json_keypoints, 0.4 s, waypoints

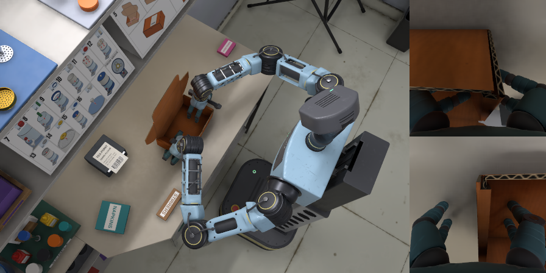R 493 -64 18, 3 -4 -100, -1 100 -4, 100, tips 18 -58 131, 19 58 131, -19 58 131, -19 -58 131. L 498 148 23, 41 -5 -91, 1 100 -5, 44, tips 19 30 114, 19 -31 114, -19 -19 109, -19 29 113. Base. Camera 225 529 1491, 12 -31 -94, -88 -48 5
{"right": {"points": [489.3, -59.6, 138.1, 493.7, -124.5, 20.7, 492.8, -4.2, 15.9], "thumb": [18.2, -58.2, 131.1], "index": [18.6, 58.4, 130.9], "middle": [-18.6, 58.1, 130.9], "ring": [-18.6, -58.2, 131.1]}, "left": {"points": [449.2, 154.7, 131.9, 498.5, 180.4, 20.8, 497.7, 116.4, 24.2], "thumb": [18.6, 29.7, 113.8], "index": [18.6, -30.6, 114.4], "middle": [-18.6, -18.6, 109.1], "ring": [-18.6, 29.3, 113.4]}, "base": [0.0, 0.0, 0.000]}

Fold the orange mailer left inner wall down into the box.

{"right": {"points": [488.7, -57.3, 129.5, 494.0, -120.2, 14.4, 493.2, -14.2, 5.6], "index": [18.6, 42.2, 134.0], "middle": [-18.6, 58.8, 131.0], "ring": [-18.6, -58.3, 130.7]}, "left": {"points": [447.3, 159.4, 124.3, 498.5, 166.7, 15.2, 498.2, 140.6, 16.4], "thumb": [18.6, 13.3, 105.4], "index": [18.6, -5.7, 101.1], "middle": [-18.6, -0.9, 95.7], "ring": [-18.6, 6.0, 100.0]}}
